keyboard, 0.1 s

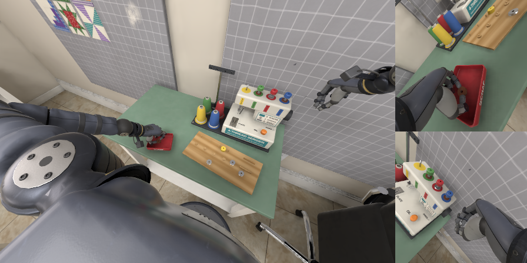R 459 343 365, 0 100 -1, 13 1 99, 3, tips 15 36 124, 24 54 125, 6 54 125, -10 43 56, -22 42 51. L -218 631 385, 0 100 0, -78 0 -62, 10, tips 18 -29 107, 18 -63 108, 6 -45 64, -10 -41 58, -22 -41 52. Base. Head 32 54. Camera 628, 0 81 58, 100 0 0

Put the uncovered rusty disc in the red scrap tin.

R> x3 L> f1 x10
